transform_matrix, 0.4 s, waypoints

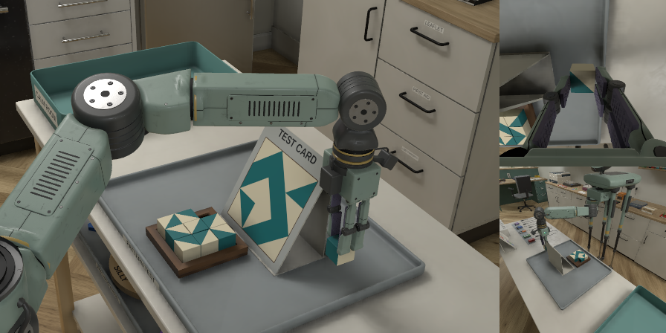R 808 123 118, 1 0 -100, 2 -100 0, 34. Base. Camera 224 -618 828, 41 74 -53, 89 -46 4
matrix: 1.000 0.023 0.007 0.808 0.024 -1.000 -0.002 0.123 0.007 0.002 -1.000 0.118; gripper: 0.034
base: 0.000 0.000 0.000

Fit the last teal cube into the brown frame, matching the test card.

matrix: 0.916 0.402 0.000 0.751 0.402 -0.916 -0.004 0.130 -0.001 0.004 -1.000 0.147; gripper: 0.000
